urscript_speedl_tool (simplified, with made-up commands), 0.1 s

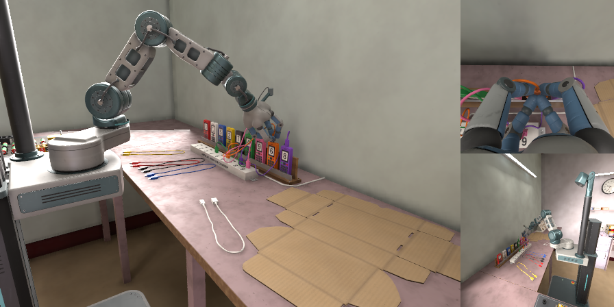R 155 270 1080, 55 76 35, -5 45 -89, 7, tips 0 -17 155, 17 0 156, 0 9 152, -9 0 152. Base. Camera 416, 0 30 95, 100 -1 0

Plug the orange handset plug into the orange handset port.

speedl(in_tool([-0.003, 0.004, 0.008, 0.00, 0.00, 0.00]), a=5)
rq_move(255)
set_thumb([0.000, 0.029, -0.030])
set_index([-0.049, 0.000, -0.050])
set_middle([0.000, -0.048, -0.049])
set_ring([0.039, 0.000, -0.049])
set_base([0.000, 0.000, 0.00])
